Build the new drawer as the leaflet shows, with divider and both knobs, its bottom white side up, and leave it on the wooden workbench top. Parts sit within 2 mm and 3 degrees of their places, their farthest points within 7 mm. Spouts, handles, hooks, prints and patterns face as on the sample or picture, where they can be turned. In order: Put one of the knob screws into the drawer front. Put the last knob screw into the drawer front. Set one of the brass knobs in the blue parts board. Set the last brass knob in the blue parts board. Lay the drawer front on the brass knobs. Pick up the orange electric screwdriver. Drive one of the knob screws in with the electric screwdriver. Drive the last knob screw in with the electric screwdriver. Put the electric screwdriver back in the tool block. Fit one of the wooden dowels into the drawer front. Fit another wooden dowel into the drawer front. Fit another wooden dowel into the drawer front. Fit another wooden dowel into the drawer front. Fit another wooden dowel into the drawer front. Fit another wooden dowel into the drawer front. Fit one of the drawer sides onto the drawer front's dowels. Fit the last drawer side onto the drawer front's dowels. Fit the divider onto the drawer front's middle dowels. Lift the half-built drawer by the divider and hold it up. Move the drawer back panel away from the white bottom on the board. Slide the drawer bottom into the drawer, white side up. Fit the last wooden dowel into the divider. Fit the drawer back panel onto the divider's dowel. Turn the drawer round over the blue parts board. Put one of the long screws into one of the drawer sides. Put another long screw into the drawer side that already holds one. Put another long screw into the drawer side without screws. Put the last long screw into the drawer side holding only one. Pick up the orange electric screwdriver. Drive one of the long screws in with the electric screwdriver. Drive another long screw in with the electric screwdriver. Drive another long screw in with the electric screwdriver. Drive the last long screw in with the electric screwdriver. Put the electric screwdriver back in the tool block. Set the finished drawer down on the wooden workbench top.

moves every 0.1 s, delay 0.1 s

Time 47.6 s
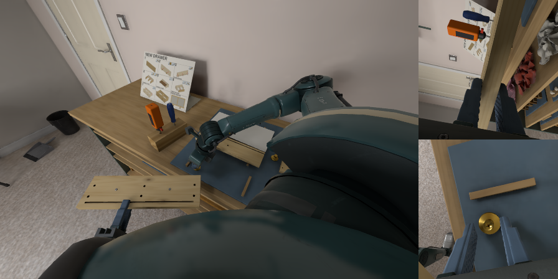C546 R488625340474595516551500586030e571549342 L435618296501499600500600501018e388581196 E460546

R539484504497500495500
R548493506496500493500
R553497506496500492500
R554498506496499492500
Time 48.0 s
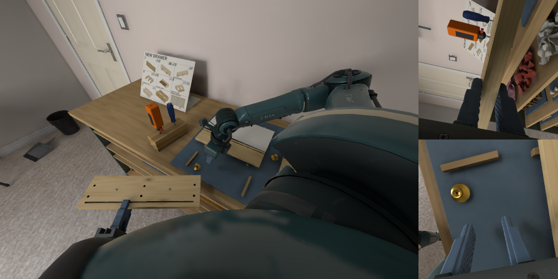C546 R506619342483598511552500586034e585543336 L435618296501499600500600501018e387581196 E460546

R553498506496500493500
R553498506496500493500
R553498507496500492500
R553498507495500492500
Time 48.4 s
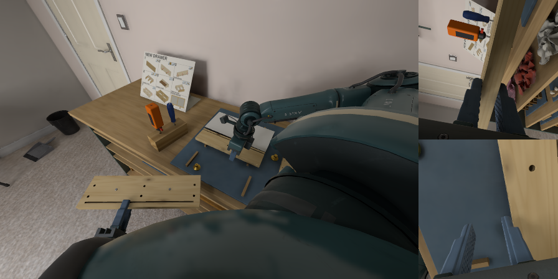C546 R529618344493600504551500586034e599539322 L435618296501499600500600501018e387581196 E460546

R553498506495500492500
R554497506496500492500e518497473
R553497506496500492500
R552498506496500493500
